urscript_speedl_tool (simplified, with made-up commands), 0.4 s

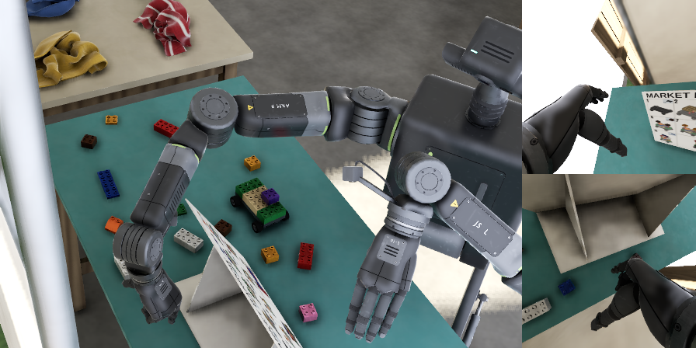R -123 1240 905, -40 86 31, 79 49 -36, 72, tips 15 -12 123, 15 106 124, 6 44 75, -10 40 66, -21 39 59. L 245 944 711, 1 100 0, 43 -1 90, 96, tips 15 12 123, 21 -106 124, 4 -106 125, -13 -107 122, -28 -104 102. Base. Camera 1341, 6 69 72, 100 -8 0

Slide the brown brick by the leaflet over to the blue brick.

right: speedl(in_tool([-0.115, 0.138, -0.088, -0.05, -0.02, -0.02]), a=5)
right: rq_move(64)
right: set_thumb([0.000, 0.000, 0.000])
right: set_index([0.000, 0.000, 0.000])
right: set_middle([0.000, 0.000, 0.000])
right: set_ring([0.000, 0.000, 0.000])
right: set_little([0.000, 0.000, 0.000])
left: speedl(in_tool([0.000, 0.000, 0.000, 0.00, 0.00, 0.00]), a=5)
left: rq_move(0)
left: set_thumb([0.000, 0.000, 0.000])
left: set_index([0.000, 0.000, 0.000])
left: set_middle([0.000, 0.000, 0.000])
left: set_ring([0.000, 0.000, 0.000])
left: set_little([0.000, 0.000, 0.000])
set_base([0.000, 0.000, 0.000])
